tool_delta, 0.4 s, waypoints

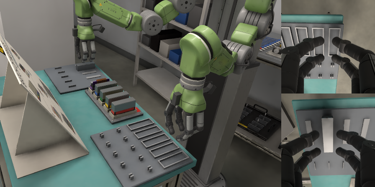R -204 474 1083, 0 100 -1, 54 -1 -84, 29, tips 19 -22 146, 18 23 147, -18 23 146, -18 -23 146. L 155 446 566, 0 100 0, 52 0 -85, 13, tips 19 14 146, 18 -15 146, -18 -15 146, -18 15 146. Base. Camera 542, 5 51 86, 100 -10 0

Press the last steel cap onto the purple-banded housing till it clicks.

R500500505501500500499t500500500i500500499m500500500r500501500 L500500500500500500501t500500500i500500500m500499500r500500500 B500500500
